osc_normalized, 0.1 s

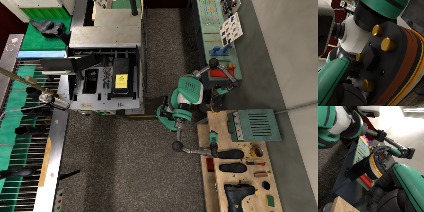R 336 -308 1230, 14 47 -87, -26 87 42, 0, tips 21 44 80, 17 48 124, 6 44 74, -10 40 66, -22 39 60. L 344 86 1218, 3 -43 -90, 99 14 -3, 81, tips 17 -1 125, 22 -96 125, 5 -98 126, -11 -100 122, -27 -92 108. Base. Camera -133 -519 2448, -6 27 -96, 96 27 1

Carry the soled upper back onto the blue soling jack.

[0.000, 0.000, 0.000, 0.000, 0.000, 0.000, 1.00, 0.000, 0.000, 0.000, 0.000, 0.000, 0.000, 0.000, 0.000, 0.000, 0.000, 0.000, 0.000, 0.000, 0.000, 0.000, 0.000, 0.000, 0.000, 0.000, 0.000, 0.000, -0.37, 0.000, 0.000, 0.000, 0.000, 0.000, 0.000, 0.000, 0.000, 0.000, 0.000, 0.000, 0.000, 0.000, 0.000, 0.000, -0.021, 0.180, -0.003]
